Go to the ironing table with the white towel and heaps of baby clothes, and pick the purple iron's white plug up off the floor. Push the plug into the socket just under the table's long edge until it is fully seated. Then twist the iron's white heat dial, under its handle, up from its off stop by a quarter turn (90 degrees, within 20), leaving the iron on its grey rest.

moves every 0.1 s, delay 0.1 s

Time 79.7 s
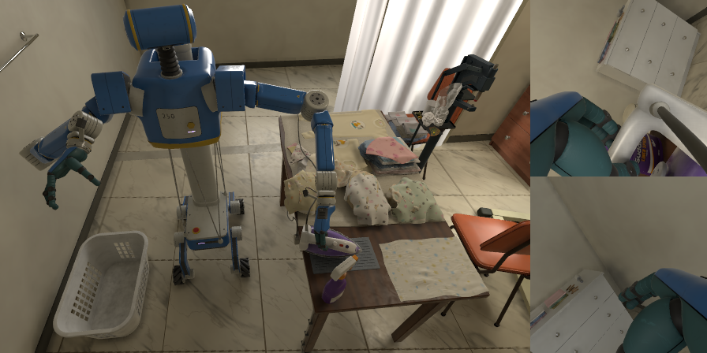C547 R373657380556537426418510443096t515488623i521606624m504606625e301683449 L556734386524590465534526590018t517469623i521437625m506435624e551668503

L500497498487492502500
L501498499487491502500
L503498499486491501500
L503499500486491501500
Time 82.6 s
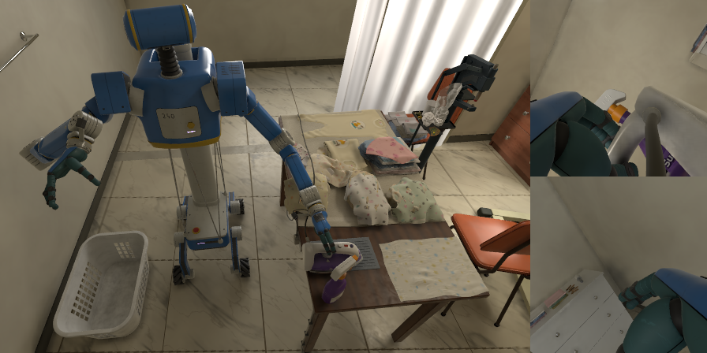C547 R373657380556537426418510443096t515488623i521606624m504606625e301683449 L561740382537561430501575566016t514469623i521440624m505436624e519723511

L499500502
L498500501
L498500501
L498500502
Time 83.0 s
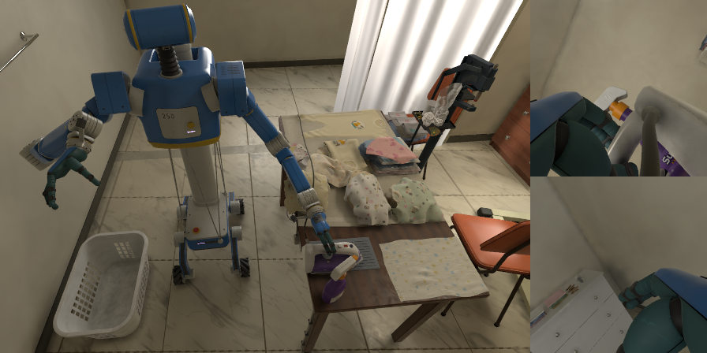C547 R373657380556537426418510443096t515488623i521606624m504606625e301683449 L561741383538559429500576564016t515469623i521440624m505436624e517724511

L498499502
L497500502
hold
Lt506465484
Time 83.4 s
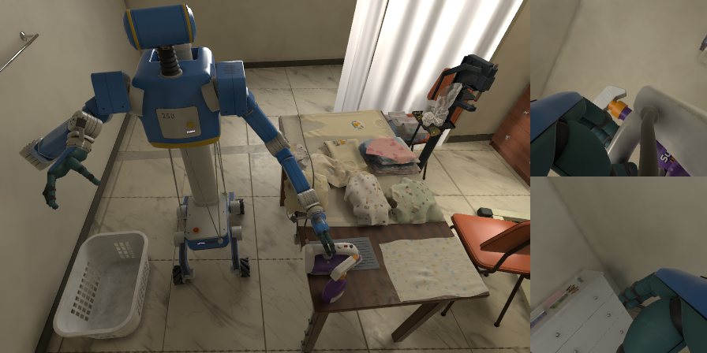C547 R373657380556537426418510443096t515488623i521606624m504606625e301683449 L561742383539559429501577564016t515469623i521440624m505436624e517724510

hold
hold
L498499501499500500500t503482494i499512495m500507497
L497497501500500500500t499500500i500501500m500501500
L497496501t500502500i500498500m500498500
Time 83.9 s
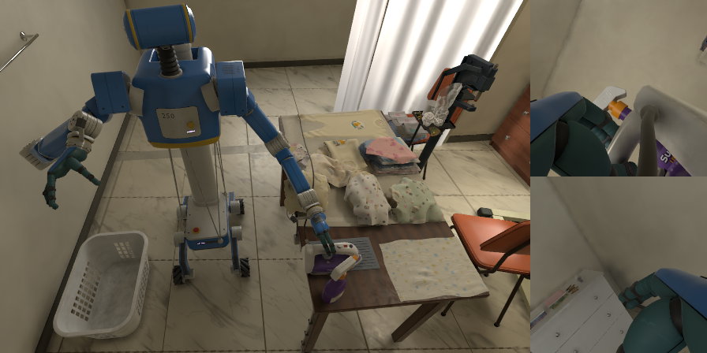C547 R373657380556537426418510443096t515488623i521606624m504606625e301683449 L561742383539558428501577563016t515469623i521440624m505436624e517725510

Lt500503500i500496500m500496500
L498497501t501507500i500489501m500490501
L498497501t501507500i500489501m500492501
L498497500t501507501
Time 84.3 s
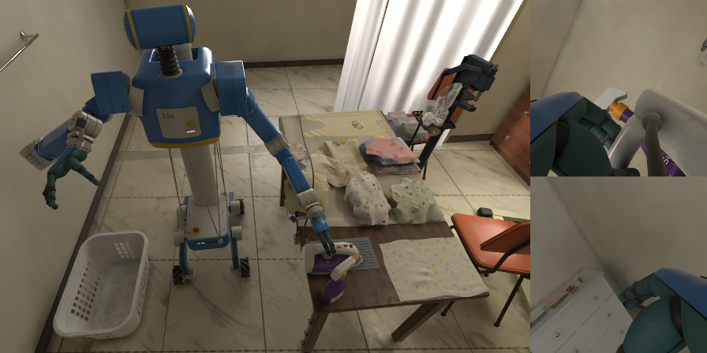C547 R373657380556537426418510443096t515488623i521606624m504606625e301683449 L560741383538559429501577564031t514477623i521433624m505430624e517725510

L499497501i500495501m499497501
L500496504t500501501
L500494508t500501500i500497500m499497500
L499491511i500498500m500498500
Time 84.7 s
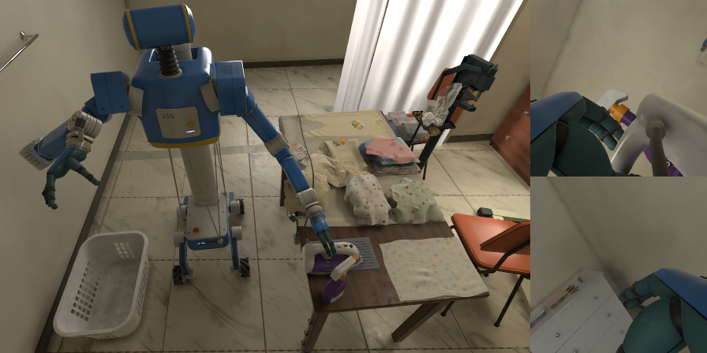C547 R373657380556537426418510443096t515488623i521606624m504606625e301683449 L560740383539559429501577564042t515482624i521426626m504425625e517725512

L498488514t500504500i500495500m500495500
L498484517
L498482519t500505500i500494500m500494500
L498483520499499502500t500506500i500494500m500494500
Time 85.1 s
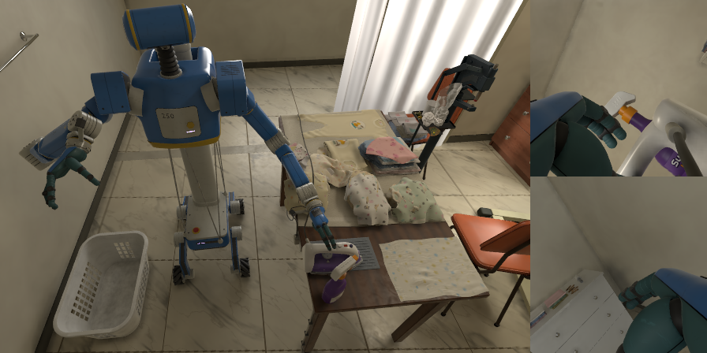C547 R373657380556537426418510443096t515488623i521606624m504606625e301683449 L560736389539559429501577564050t515486624i521421625m504421625e517724518

L498484520498498504500t500505500
L498488517497496508500i500497500
L499491514496495511500i500498500m500498500
L499495510495494514500m500499500
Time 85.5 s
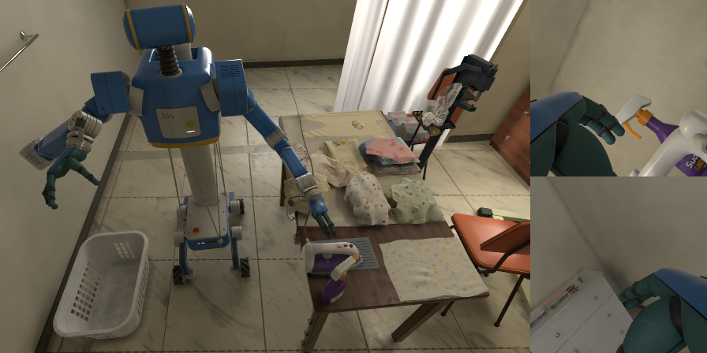C547 R373657380556537426418510443096t515488623i521606624m504606625e301683449 L559731395537560429494578562060t515491624i521416625m504416625e515725523

L500497508494493516500t500501500m500499500
L499498507494492517500
L499498507494492517500t500501500i500499500m500499500
L499498507494492517500
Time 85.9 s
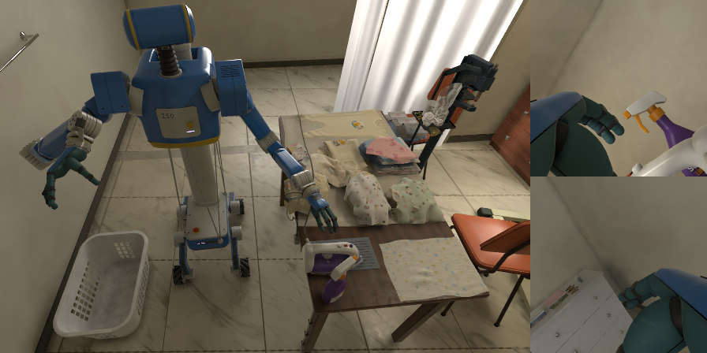C547 R373657380556537426418510443096t515488623i521606624m504606625e301683449 L559730399531562428471579555062t515492624i521415625m504415625e505731522

L500499507494492516500t500501500i500499500m500499500
L500499507494491517500
L500499507494491517500t500501500i500499500m500499500
L500498507494492517500
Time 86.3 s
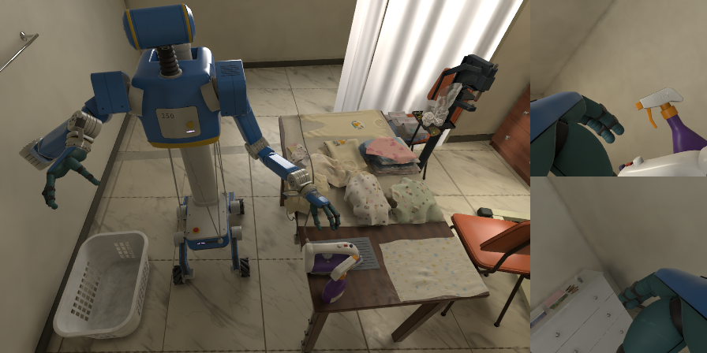C547 R373657380556537426418510443096t515488623i521606624m504606625e301683449 L559730402523562425444571542064t515493624i521414625m504414625e489737515

L500498507494492516500t500502500i500498500m500498500
L500499507494492516500
L500499507494492517500t500503500i500497500m500497500
L500499507494492517500e477500482
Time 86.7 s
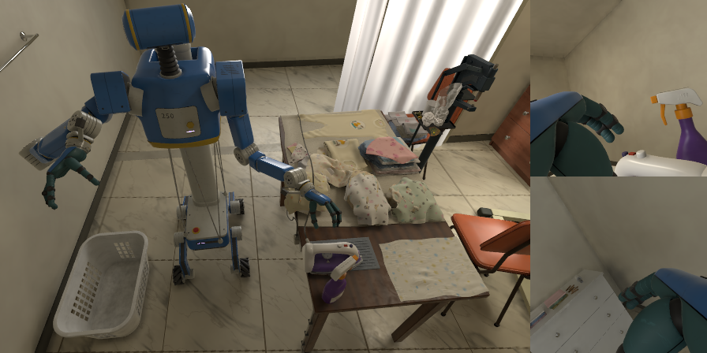C547 R373657380556537426418510443096t515488623i521606624m504606625e301683449 L558730404518561423427561531067t515494624i521412626m504412625e480738509

L500499507494492517500t500503500i500498500m500498500e485500489
L500500508494492517500e491500495
L500499508494492517500t500502500i500498500m500498500e495500497
L500498507494492516500e497500499
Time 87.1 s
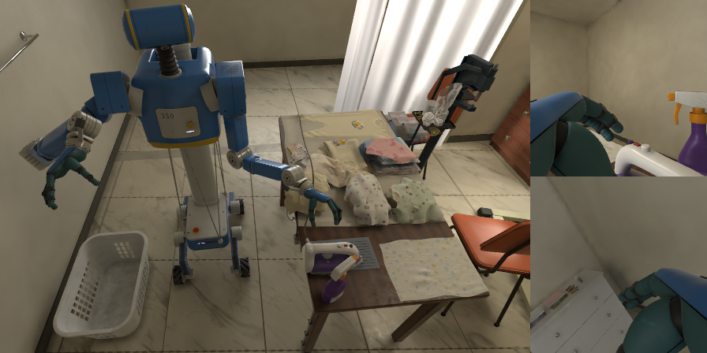C547 R373657380556537426418511443096t515488623i521606624m504606625e301683449 L558730407511557419410540516072t515497625i522410626m504410625e473738504

L500499507494492517500t500502500i500497500m500497500e499500500
L500499507494492517500e501500501
L500499507494492517500t500503500i500498500m500497500e502500503
L500499507494492515500e503500503
